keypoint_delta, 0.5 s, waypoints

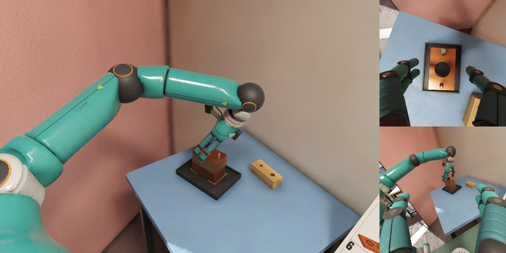R 157 383 180, -24 9 97, 94 26 21, 126, tips 0 -75 146, 12 74 147, -12 74 147. L 65 535 662, -34 89 29, 66 0 75, 91, tips 0 55 145, 12 -54 147, -12 -54 147. Base. Camera 656, 0 57 82, 100 0 0

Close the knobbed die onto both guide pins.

R500500500 L469430473504498506496501501t500502500i500498500m500498500 B500500500
